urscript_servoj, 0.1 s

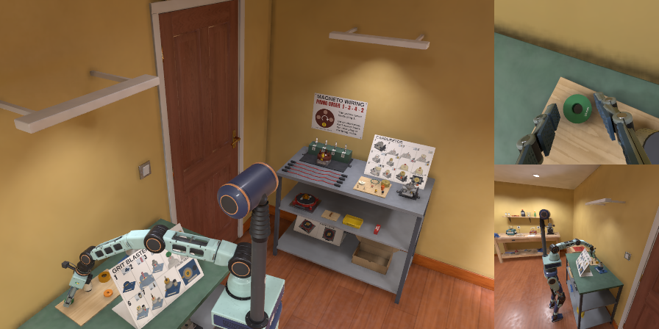R joints -9 78 5 41 7 33 -23, 821 189 862, 43 22 -87, 45 -89 0, 55. Torso joints 429. Base. Camera -415 1130 2307, 32 -82 -48, -93 -37 1
servoj([-0.1583, 1.3583, 0.0866, 0.7203, 0.1159, 0.5811, -0.3945])
rq_move(153)
set_torso([0.429])
set_base([0.000, 0.000, 0.0000])

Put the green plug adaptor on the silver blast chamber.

servoj([-0.1584, 1.3642, 0.0866, 0.7135, 0.1158, 0.5799, -0.3945])
set_base([0.000, 0.000, 0.0005])
